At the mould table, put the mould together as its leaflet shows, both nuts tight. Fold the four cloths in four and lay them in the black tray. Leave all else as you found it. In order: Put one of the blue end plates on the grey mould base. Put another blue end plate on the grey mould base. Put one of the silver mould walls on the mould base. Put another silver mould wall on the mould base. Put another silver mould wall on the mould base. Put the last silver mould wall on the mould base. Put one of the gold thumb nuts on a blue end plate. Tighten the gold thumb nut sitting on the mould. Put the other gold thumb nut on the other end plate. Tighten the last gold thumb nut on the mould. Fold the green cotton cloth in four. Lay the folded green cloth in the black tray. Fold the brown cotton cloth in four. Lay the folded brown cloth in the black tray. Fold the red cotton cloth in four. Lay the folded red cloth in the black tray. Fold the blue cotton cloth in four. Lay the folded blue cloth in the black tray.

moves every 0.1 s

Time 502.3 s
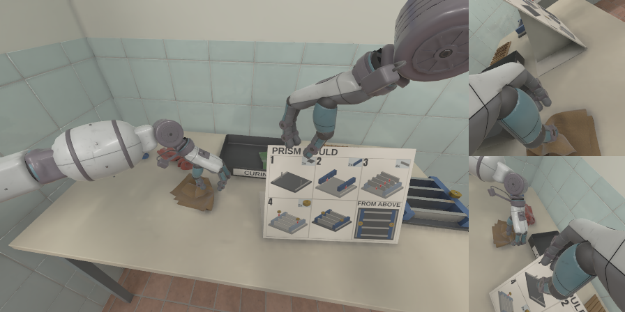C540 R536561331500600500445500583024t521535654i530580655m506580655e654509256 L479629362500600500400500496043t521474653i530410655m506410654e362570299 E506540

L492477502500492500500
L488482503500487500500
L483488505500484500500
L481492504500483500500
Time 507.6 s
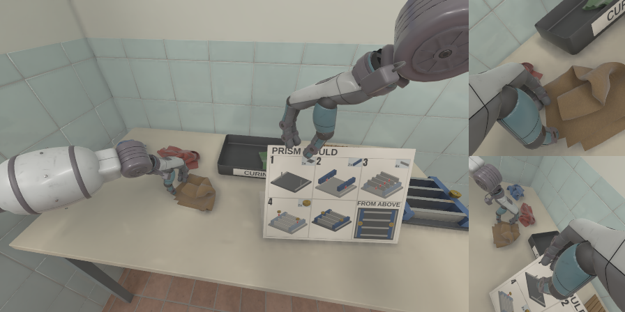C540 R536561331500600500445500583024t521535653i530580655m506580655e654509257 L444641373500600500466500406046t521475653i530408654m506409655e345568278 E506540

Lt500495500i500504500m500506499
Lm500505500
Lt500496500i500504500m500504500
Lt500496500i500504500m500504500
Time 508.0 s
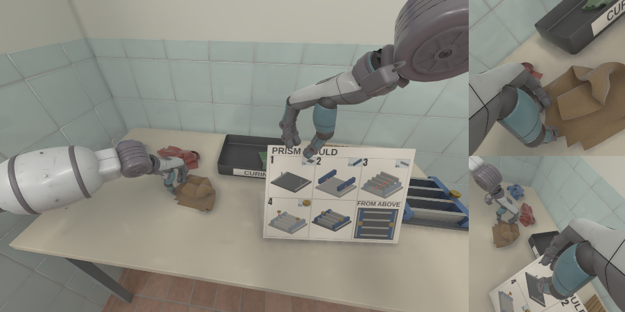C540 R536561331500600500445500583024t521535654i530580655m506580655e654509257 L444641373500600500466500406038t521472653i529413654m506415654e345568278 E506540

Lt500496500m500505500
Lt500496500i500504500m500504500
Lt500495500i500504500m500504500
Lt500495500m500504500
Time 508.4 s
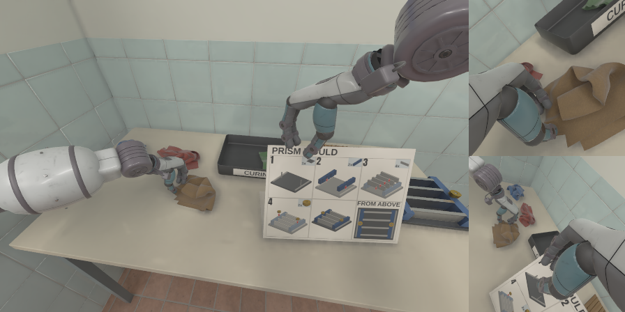C540 R536561331500600500445500583024t521535653i530580655m506580655e654509257 L444641373500600500466500406029t521468653i529418654m506420654e345567278 E506540

Lt500495500i500504500m500504500
Lt500495500i500504500m500504500
Lt500495500i500504500m500504500
Lt500494500i500504500m500504500
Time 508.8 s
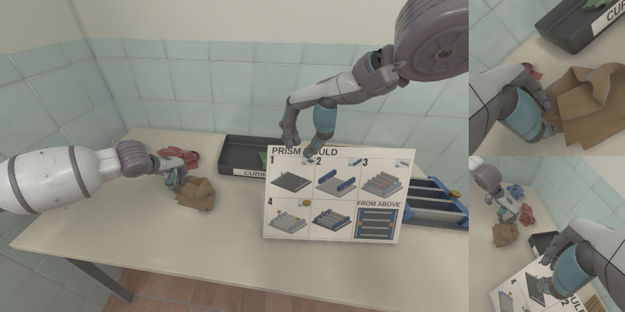C540 R536561331500600500445500583024t521535654i530580655m506580655e654509257 L444641373500600500466500406020t521464653i529422654m506425654e345567278 E506540

Lt500494500i500504500m500504500
Lt500494500i500504500m500505500
Lt500494500i500504500m500505500
Lt501494500i500504500m500505500
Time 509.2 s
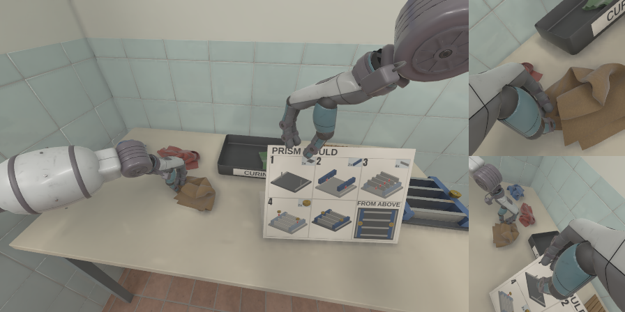C540 R536561331500600500445500583024t521535654i530580655m506580655e654509257 L444641373500600500466500406008t521458654i529427654m506431654e345567278 E506540

Lt501494499i500505500m500505500
Lt500494499i500505500m500505500
Lt500494500i500505500m500505500
Lt500499500i500506500m500505500
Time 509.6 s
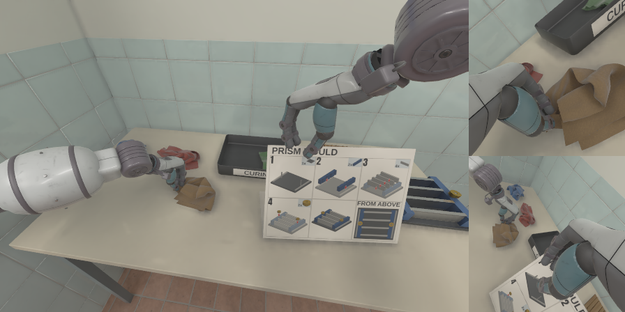C540 R536561331500600500445500583024t521535654i530580655m506580655e654509257 L444641373500600500466500406001t521455654i529431655m506435656e345567278 E506540

Li500506499
Li500507499
Lt501491498i500505498m500503498
Lt502481494i500510496m500506496
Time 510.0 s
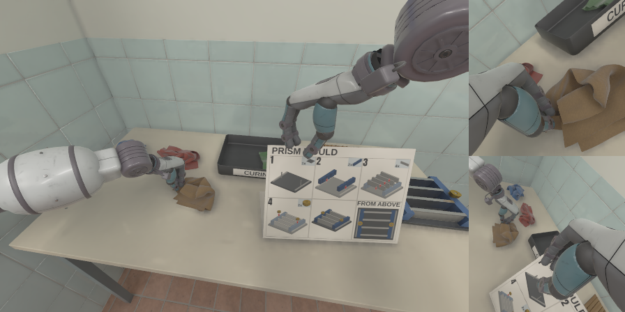C540 R536561331500600500445500583024t521535654i530580655m506580655e654509257 L444641373500600500466500406000t520455654i530435655m506438655e345567278 E506540

Lt504472490i499515493m500509495
Lt504469488i499518492m501510495
Lt504470488
hold
hold
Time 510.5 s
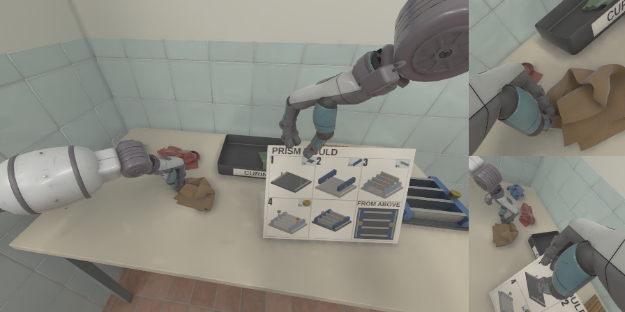C540 R536561331500600500445500583024t521535654i530580655m506580655e654509257 L444641373500600500466500406000t521454654i530435655m506439655e345567278 E506540

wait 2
L500496500
L500488499
L500478499500499500500
L501470499e498488501
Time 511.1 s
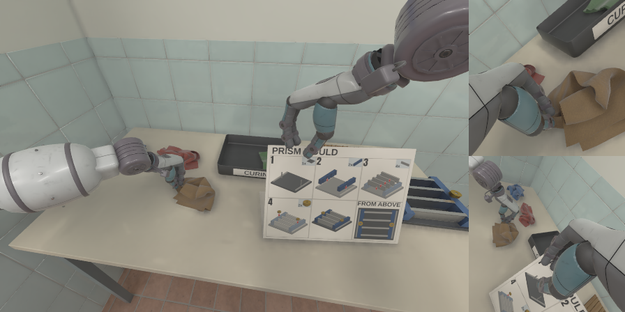C540 R536561331500600500445500583024t521535653i530580655m506580655e655509256 L444637372500600500467500406000t521454654i530435655m506439655e344566277 E506540

L501465499500499500500e498486501
L501464499500499501500e498486501
L501464498500498500500
L501463498500498500500
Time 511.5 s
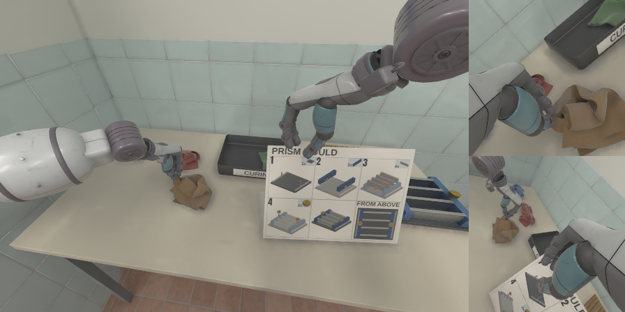C540 R536561331500600500445500583024t521535653i530580655m506580655e654510257 L444623372500600501468501405000t521454654i530435655m506439655e343561278 E506540

L501464497499497500500
L502463497
L502466497500497500500
L502468497
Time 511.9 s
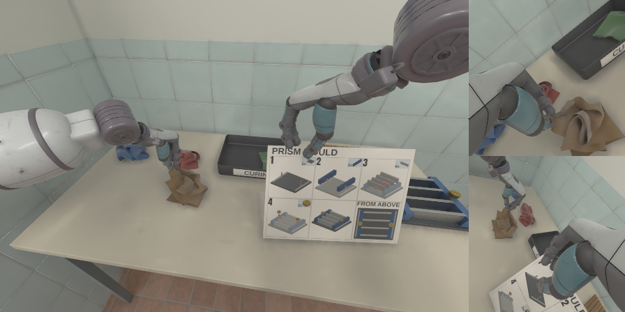C540 R536561331500600500445500583024t521535654i530580655m506580655e654510257 L445608371500600500472500404000t521454654i530435655m506439655e343557278 E506540

L502473497500498500500
L501477498e502491504
L501482499499498500500e501491504
L501486499
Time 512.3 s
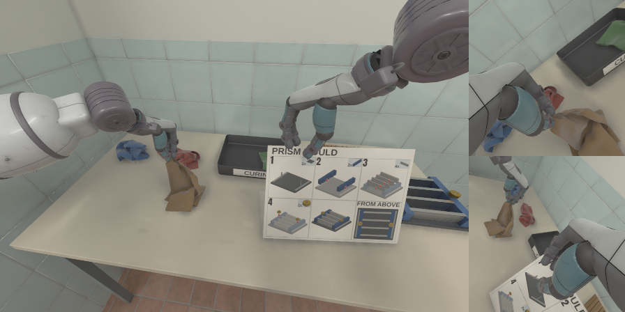C540 R536561331500600500445500583024t521535653i530580655m506580655e654510257 L445598370500600500474500403000t521454654i530435655m506439655e343554279 E506540

L501492499
hold
hold
hold
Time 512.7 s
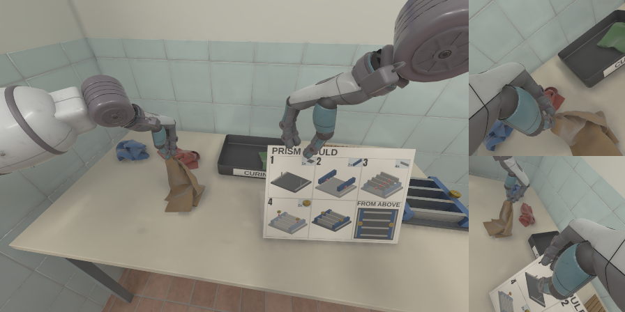C540 R536561331500600500445500583024t521535654i530580655m506580655e654510257 L445596369500600500475500403000t521454654i530435655m506439655e343553279 E506540

hold
hold
hold
L500491501499500501500
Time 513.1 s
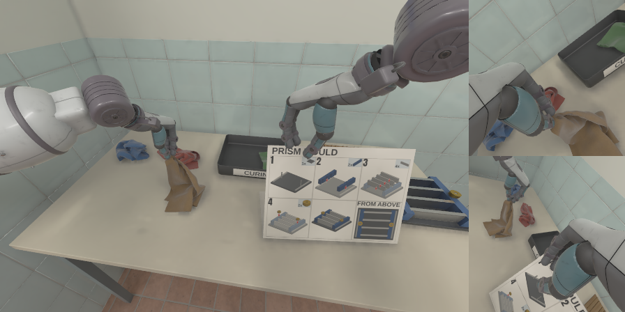C540 R536561331500600500445500583024t521535654i530580655m506580655e654509257 L445596369500600500475500403000t521454654i530435655m506439655e343553279 E506540

L501482501498500501500
L502472502497500501500
L502467502496500501500
L502461503495500501500
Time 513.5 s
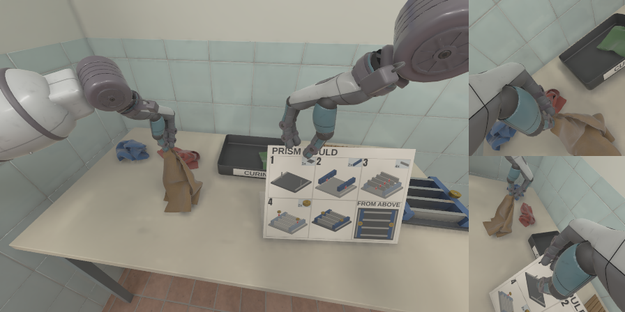C540 R536561331500600500445500583024t521535654i530580655m506580655e654509257 L446587370499600496475496403000t521454654i530435655m506439655e345551283 E506540

L502458503495500501500
L502457503495500502500e510483517
L503456503495500502500e513480519
L503457503494500502500
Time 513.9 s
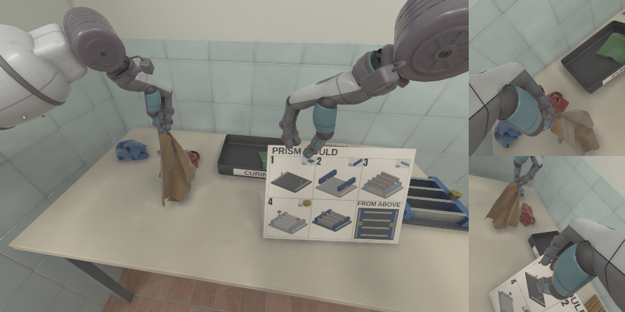C540 R536561331500600500445500583024t521535654i530580655m506580655e654509257 L446569370497599490475489404000t521454654i530435655m506439655e349544289 E506540

L503457503494500501500
L502459503494500501500
L502458503495500502500
L502460503495500502500
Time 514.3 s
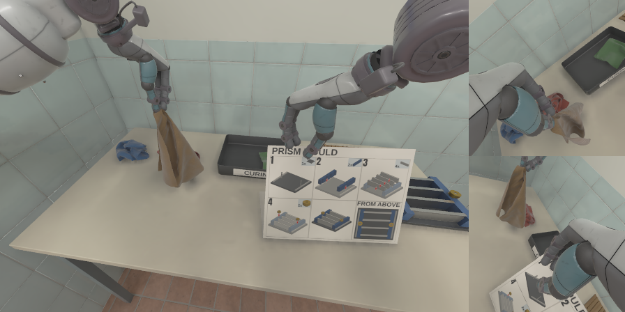C540 R536561331500600500445500583024t521535653i530580655m506580655e654509257 L447553371496598482475481405000t521454654i530435655m506439655e355539297 E506540

L503464502496500502500e515480515
L502468502496500501500
L501472502497500501500
L501479501497500501500
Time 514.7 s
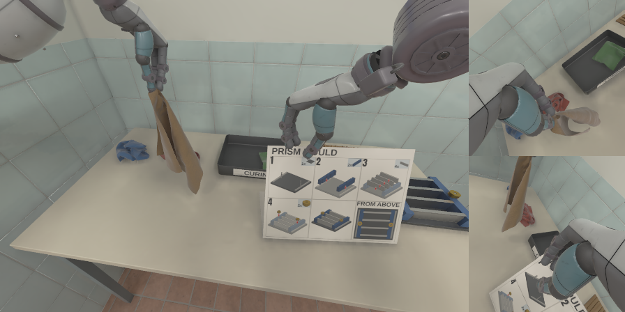C540 R536562331500600500445500583024t521535654i530580655m506580655e654510257 L448540372494597477475476406000t521454654i530435655m506439655e360532302 E506540

L501484501
L501491501
hold
hold
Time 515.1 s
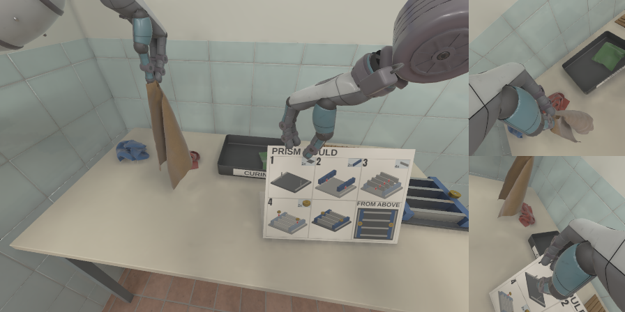C540 R536562331500600500445500583024t521535653i530580655m506580655e654510257 L448535372493597475475474407000t521454654i530435655m506439655e362530304 E506540

hold
hold
hold
hold
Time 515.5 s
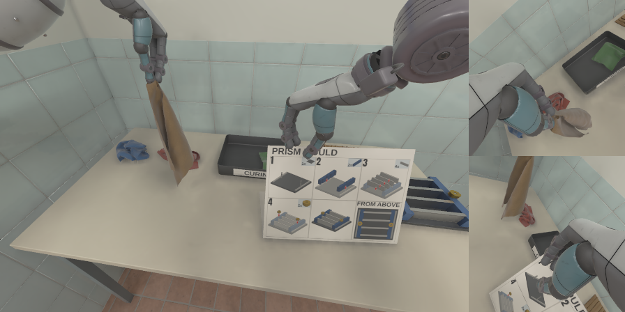C540 R536561331500600500445500583024t521535653i530580655m506580655e654510257 L448535372493597475475474406000t521454654i530435655m506439655e362530304 E506540

hold
hold
hold
hold
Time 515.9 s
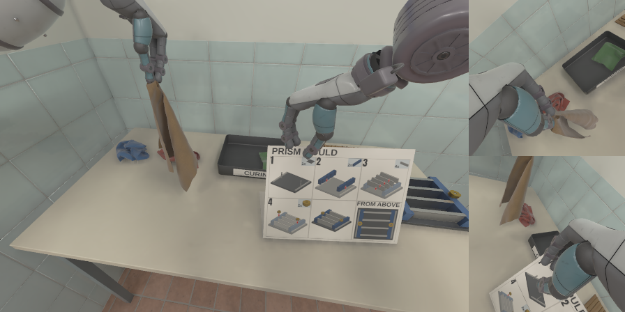C540 R536561331500600500445500583024t521535654i530580655m506580655e654510257 L448535372493597475475474406000t521454654i530435655m506439655e362530304 E506540

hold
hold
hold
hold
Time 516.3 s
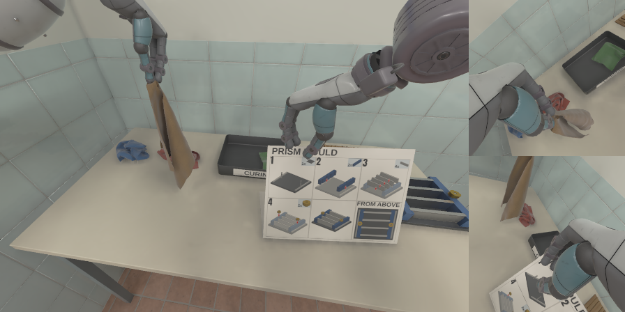C540 R536561331500600500445500583024t521535654i530580655m506580655e654510257 L448535372493597475475474406000t521454654i530435655m506439655e362530304 E506540

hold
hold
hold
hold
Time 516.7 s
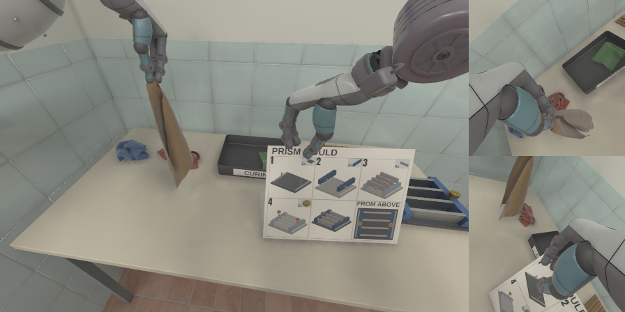C540 R536561331500600500445500583024t521535654i530580655m506580655e654510257 L448535372493597475475474406000t521454654i530435655m506439655e362530304 E506540

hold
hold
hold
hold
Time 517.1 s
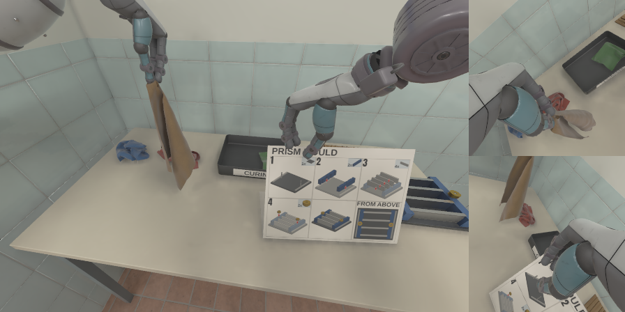C540 R536561331500600500445500583024t521535654i530580655m506580655e654510257 L448535372493597475475474406000t521454654i530435655m506439655e362530304 E506540

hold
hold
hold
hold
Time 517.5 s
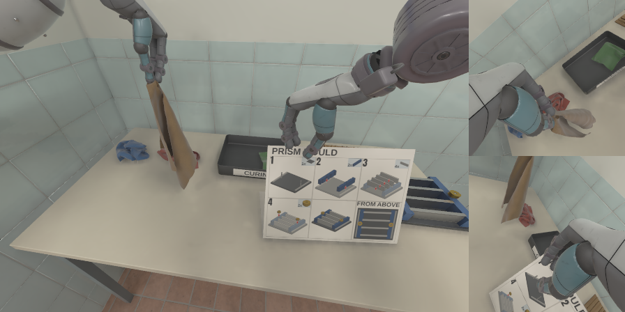C540 R536561331500600500445500583024t521535653i530580655m506580655e654510257 L448535372493597475475474406000t521454654i530435655m506439655e362530304 E506540

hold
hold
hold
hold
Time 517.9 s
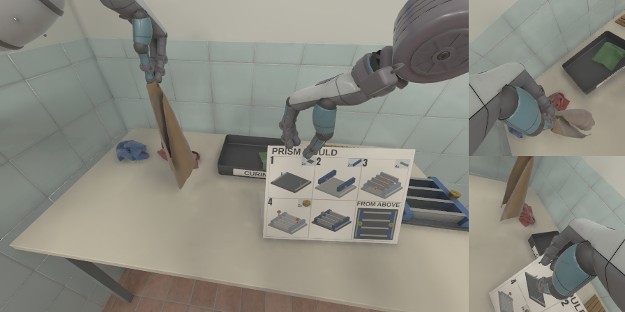C540 R536561331500600500445500583024t521535654i530580655m506580655e654510257 L448535372493597475475474406000t521454654i530435655m506439655e362530304 E506540

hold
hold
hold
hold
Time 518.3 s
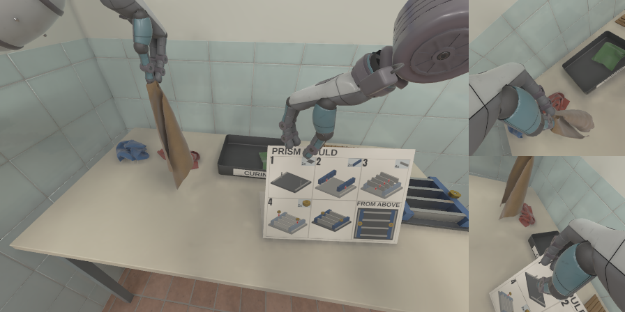C540 R536561331500600500445500583024t521535654i530580655m506580655e654510257 L448535372493597475475474406000t521454654i530435655m506439655e362530304 E506540

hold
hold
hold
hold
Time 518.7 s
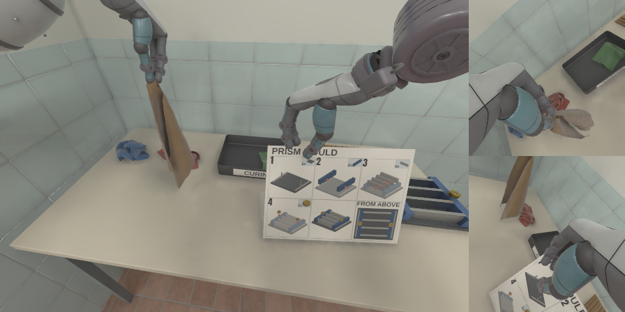C540 R536561331500600500445500583024t521535654i530580655m506580655e654510257 L448535372493597475475474406000t521454654i530435655m506439655e362530304 E506540

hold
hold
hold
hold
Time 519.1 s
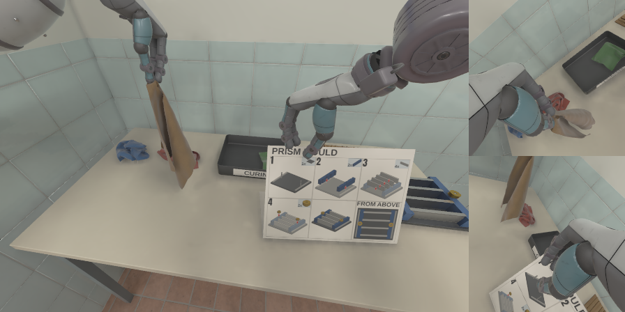C540 R536561331500600500445500583024t521535653i530580655m506580655e654510257 L448535372493597475475474406000t521454654i530435655m506439655e362530304 E506540

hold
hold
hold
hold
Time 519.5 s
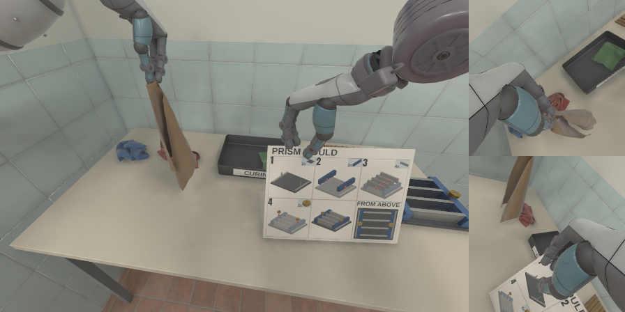C540 R536561331500600500445500583024t521535653i530580655m506580655e654510257 L448535372493597475475474406000t521454654i530435655m506439655e362530304 E506540

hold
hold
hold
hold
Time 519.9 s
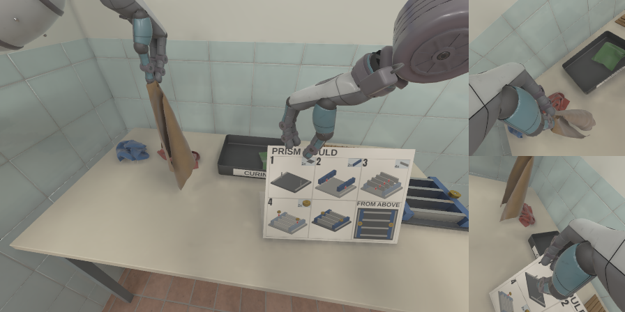C540 R536561331500600500445500583024t521535654i530580655m506580655e654510257 L448535372493597475475474406000t521454654i530435655m506439655e362530304 E506540

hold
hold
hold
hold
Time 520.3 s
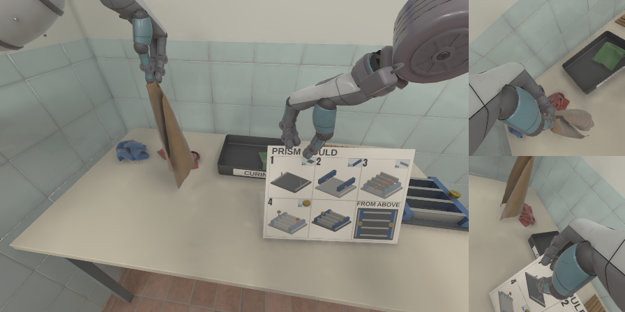C540 R536561331500600500445500583024t521535654i530580655m506580655e654510257 L448535372493597475475474406000t521454654i530435655m506439655e362530304 E506540

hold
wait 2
R497501501500502502500t500497500i500503500m500504500 L499500500500499500500
R494502503499505504500t500493500i500507500m500507500 L499500501501498500500
R490504505499508506500t500493500i500507500m500508500 L498500501501497500500
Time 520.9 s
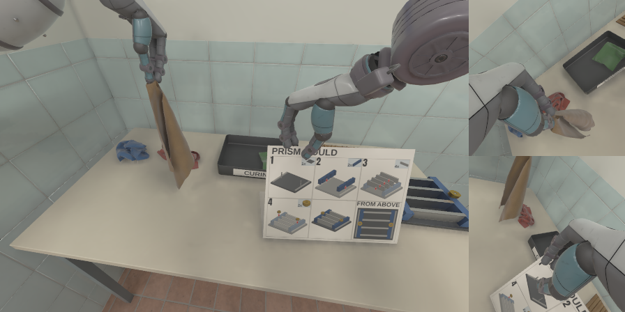C540 R535562332497600500447499585030t521533654i530583655m506583655e654510257 L448535372494597476477475406000t521454654i530435655m506439655e362530303 E506540

R488505506499510507500i500505500 L498500501502497500500
R486505506499511508500 L497500501502496500500
R485505506499511508500 L498499501503496500500
R484506506499512509500 L498499501503495500500
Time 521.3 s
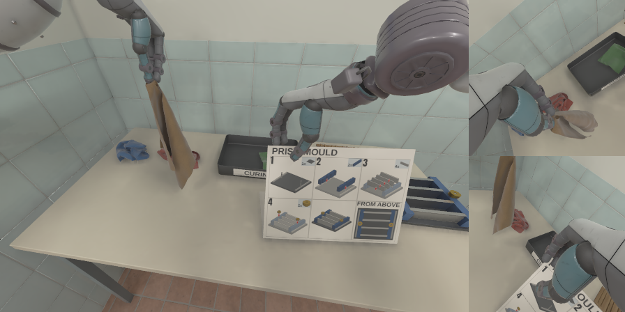C540 R529564334487599499461496592040t521528653i530588655m506588655e653511261 L447535373495597478482478404000t521454654i530435655m506439655e361530303 E506540

R484507507499512509500 L498499501503495500500
R485506507499512509500 L497500501502496499500
R485506507499512509500e492501512 L497500501502496499500
R485506506499512509500 L497500501502496500500
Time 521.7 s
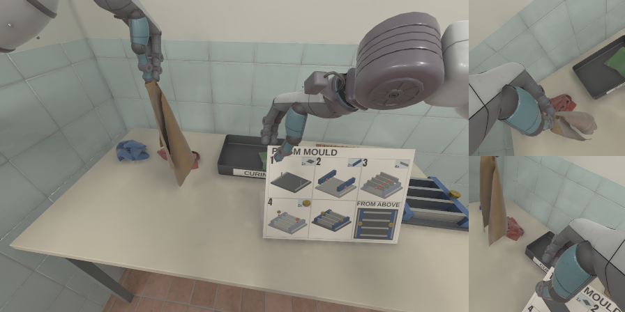C540 R522566337475597501477493597040t521528653i530588655m506588655e650512266 L446535373497598481487481403000t521454654i530435655m506439655e360530301 E506540

R484506506499512509500 L497499501503495500500
R485506506499512509500 L497499501503495500500
R484507506499512508500 L497500501503495500500e497496496
R484507506499512508500 L498500501502496500500
